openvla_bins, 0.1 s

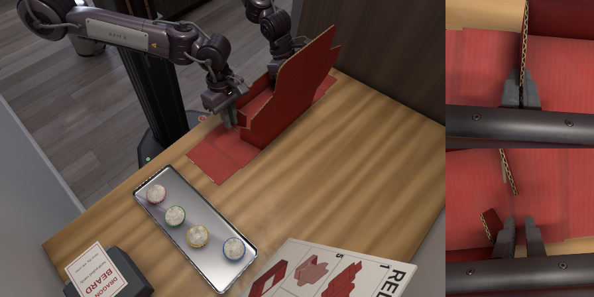R 22 -75 767, 20 67 71, -73 59 -35, 13. L 223 -176 856, 38 77 51, -72 60 -36, 2. Base. Camera 1448, -4 -55 -84

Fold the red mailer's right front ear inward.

134 123 131 130 126 130 31 128 128 128 128 128 128 0 128 128 128
